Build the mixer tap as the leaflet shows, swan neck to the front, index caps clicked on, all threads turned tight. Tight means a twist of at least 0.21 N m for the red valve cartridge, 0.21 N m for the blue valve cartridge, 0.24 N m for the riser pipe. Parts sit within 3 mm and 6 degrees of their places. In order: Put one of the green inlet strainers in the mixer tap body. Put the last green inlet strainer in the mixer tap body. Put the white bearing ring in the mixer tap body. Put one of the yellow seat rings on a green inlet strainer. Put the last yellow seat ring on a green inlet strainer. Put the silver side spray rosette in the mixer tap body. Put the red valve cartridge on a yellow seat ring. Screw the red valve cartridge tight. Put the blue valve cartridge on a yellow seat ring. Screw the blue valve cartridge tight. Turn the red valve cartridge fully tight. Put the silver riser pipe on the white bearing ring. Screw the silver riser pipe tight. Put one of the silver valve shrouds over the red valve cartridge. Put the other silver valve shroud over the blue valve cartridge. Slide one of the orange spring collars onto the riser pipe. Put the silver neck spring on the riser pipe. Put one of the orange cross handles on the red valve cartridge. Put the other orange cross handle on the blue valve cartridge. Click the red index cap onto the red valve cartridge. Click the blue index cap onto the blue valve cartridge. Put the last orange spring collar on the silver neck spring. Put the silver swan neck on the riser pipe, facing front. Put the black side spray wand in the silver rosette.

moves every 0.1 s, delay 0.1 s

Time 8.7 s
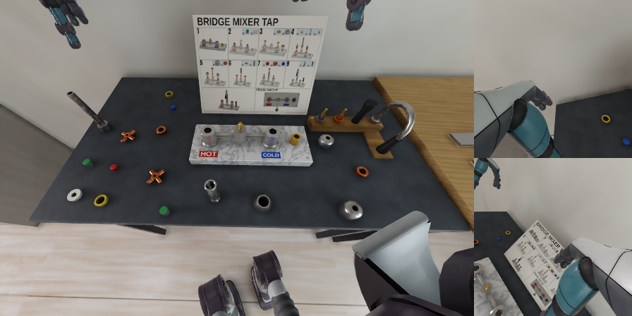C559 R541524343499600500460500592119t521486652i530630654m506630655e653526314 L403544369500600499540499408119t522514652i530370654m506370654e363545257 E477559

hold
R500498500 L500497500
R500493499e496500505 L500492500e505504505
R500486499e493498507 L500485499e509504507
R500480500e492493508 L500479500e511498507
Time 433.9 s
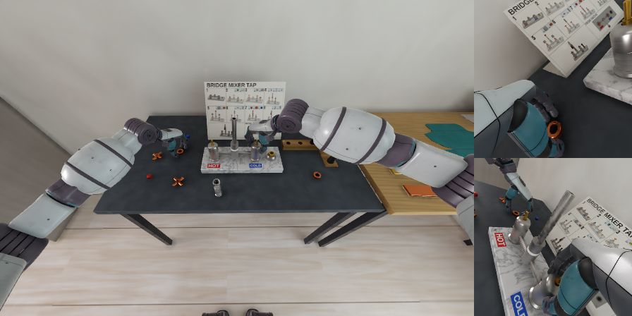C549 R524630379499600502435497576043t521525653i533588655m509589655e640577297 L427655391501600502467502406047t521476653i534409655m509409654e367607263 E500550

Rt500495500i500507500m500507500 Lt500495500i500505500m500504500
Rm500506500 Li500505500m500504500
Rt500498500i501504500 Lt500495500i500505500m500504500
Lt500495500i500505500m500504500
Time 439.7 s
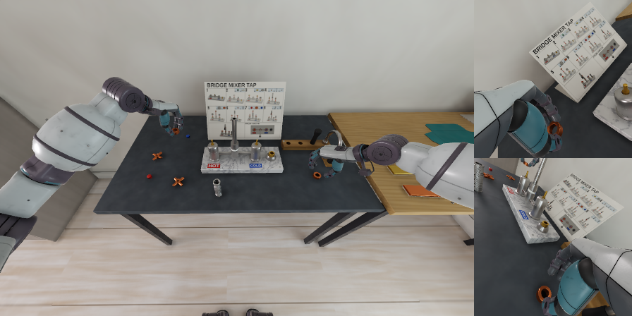C549 R596644358498600503435496576046t521525653i534591655m509591654e674556246 L434616389501600502470502405024t520466653i535423655m509421654e365596273 E500550

L549475491499493500500
L549475491500492500500
L549474491500492500500
L549475490500493501500
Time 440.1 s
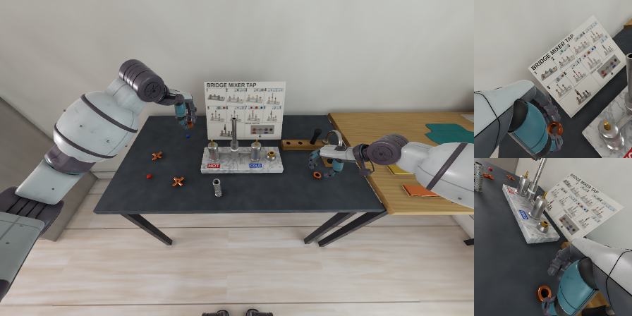C549 R596644358498600503435496576046t521525653i534591655m509591654e674556246 L451605387501600502479502402024t521466653i535423655m509421654e375597284 E500550

L548474491500493501500
L548475491500492500500e537493534
L548475491499492500500
L549475491499493500500
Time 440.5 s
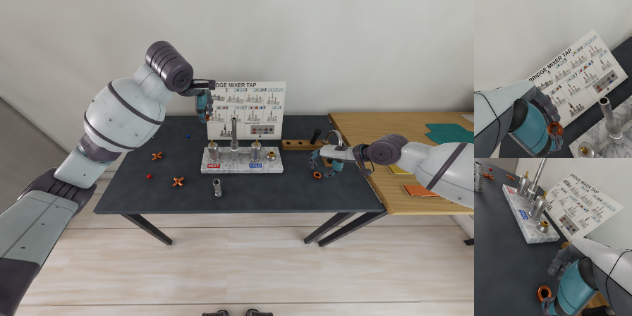C549 R596644358498600503435496576046t521525653i534591655m509591654e674556246 L474593383500600503492503400024t521466653i535423655m509421654e389596298 E500550

L548475491500493500500e543487533
L545478491500493501500e532474531
L535491493500495501500e516471522
L523504496500496500500e504479512
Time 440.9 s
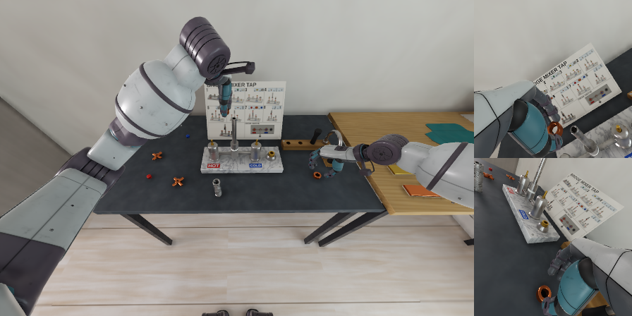C549 R596644357498600503435496576046t521525653i534591655m509591654e674556246 L494583379500600502503502400024t521466653i535423655m509421654e405590312 E500550

L510514498e499495503
L502512500e498503498
L499506500e498503497
L500502500
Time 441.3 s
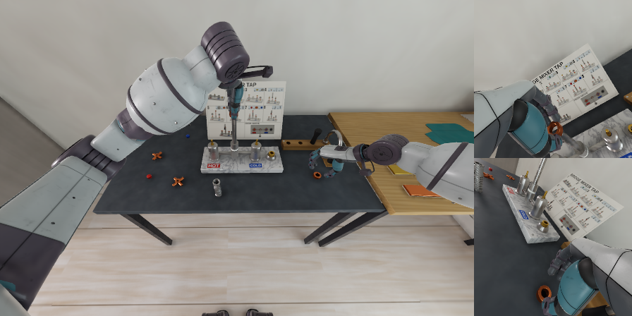C549 R596644357498600503435496576046t521525653i534591655m509591654e674556246 L500586378499600502507502400024t521466653i535423655m509421654e406585315 E500550

hold
hold
L501502499
L501504499
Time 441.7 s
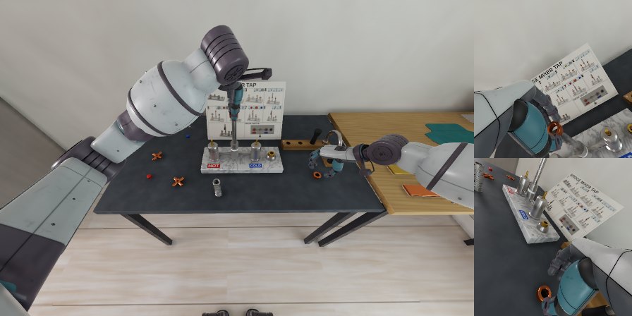C549 R596644358498600503435496576046t521525653i534591655m509591654e674556246 L500587378499600502507502400024t521466653i535423655m509421654e406585315 E500550

L500505500
L499504501t502489498i498507498m499505498
hold
L499501499
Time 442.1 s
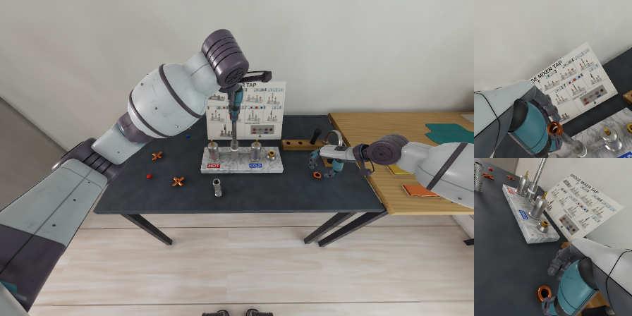C549 R596644358498600503435496576046t521525653i534591655m509591654e674556246 L501588378499600502507502400024t521466653i535423655m509422654e406586314 E500550

L500501498
L501501498
L502501499
L502501501
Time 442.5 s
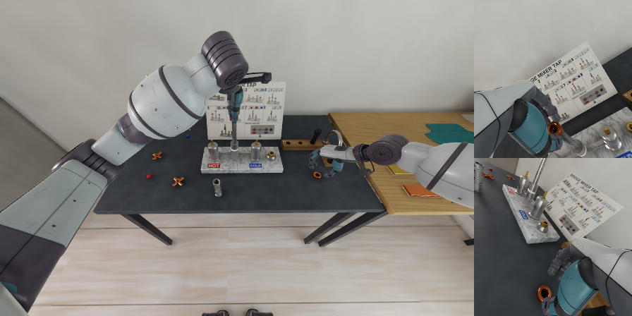C549 R596644358498600503435496576046t521525653i534591655m509591654e674556246 L501589378499600502507502400024t521467653i534423655m508422654e406587314 E500550

hold
L500501501
hold
L499502500
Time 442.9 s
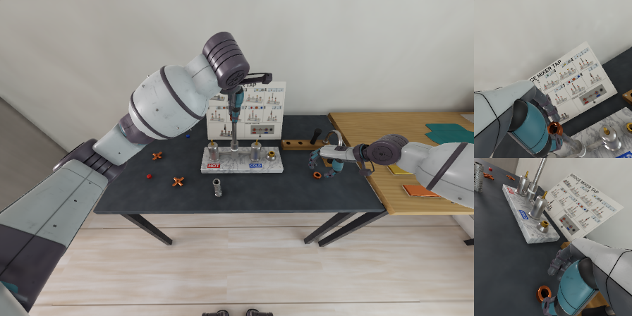C549 R596644358498600503435496576046t521525653i534591655m509591654e674556246 L501589378499600502507502400024t521467653i534423655m508422654e406587314 E500550

hold
hold
hold
L500504500
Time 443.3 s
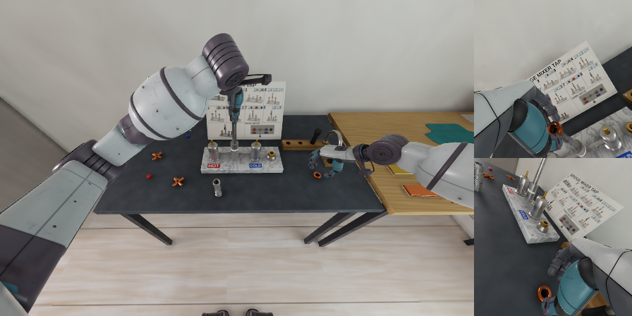C549 R596644358498600503435496576046t521525653i534591655m509591654e674556246 L501590378499600502507502400024t521467653i534423655m508422654e406587314 E500550

L500510500
L500516500500500499500
L499519500500500497500
L498520500500500492500
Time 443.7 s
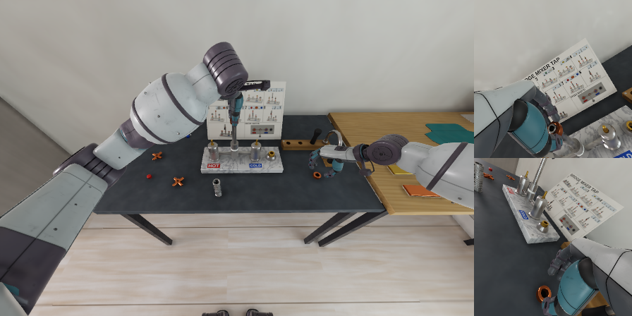C549 R596644358498600503435496576046t521525653i534591655m509591654e674556246 L501595378500600502507502400024t521467653i534423655m508422654e405589312 E500550

L497518500501500487500e482521479
L497518500501501484500e478524473
L496520500501501482500e478527468
L497521500501500481500e479529465
